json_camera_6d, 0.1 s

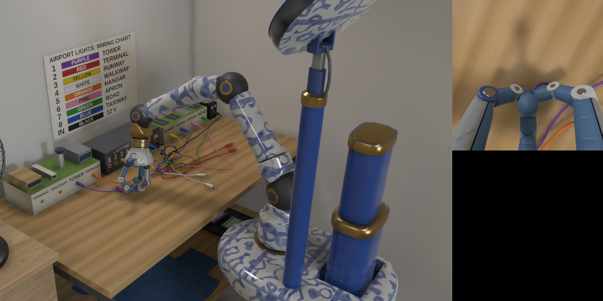R -291 135 1745, -8 98 16, -77 -16 61, 9, tips 0 2 131, 9 12 132, 18 -10 95. Base. Camera 960, 4 -89 -46
{"arm": {"position": [-0.291, 0.135, 1.745], "rotation": [-0.627, 0.073, -0.776, -0.775, -0.164, 0.610], "gripper": 0.009, "thumb": [0.000, 0.002, 0.131], "index": [0.009, 0.012, 0.132], "middle": [0.018, -0.010, 0.095]}, "base": [0.000, 0.000, 0.000]}

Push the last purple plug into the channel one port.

{"arm": {"position": [-0.280, 0.142, 1.745], "rotation": [-0.687, 0.044, -0.725, -0.718, -0.192, 0.669], "gripper": 0.009, "thumb": [0.000, 0.008, 0.126], "index": [0.008, 0.006, 0.130], "middle": [0.018, -0.010, 0.095]}, "base": [0.000, 0.000, -0.001]}
